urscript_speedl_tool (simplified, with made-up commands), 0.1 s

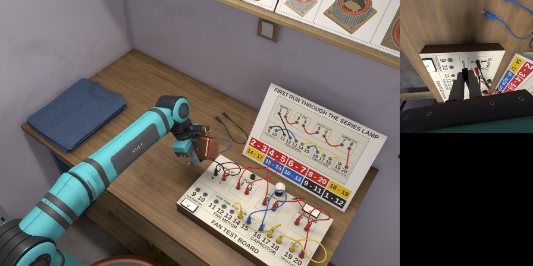R -12 1000 757, 33 93 -15, 41 0 91, 10. Camera 1153, 0 75 66, 100 1 0

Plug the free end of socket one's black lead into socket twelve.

speedl(in_tool([-0.069, -0.089, 0.021, -0.33, -0.34, -0.56]), a=5)
rq_move(255)
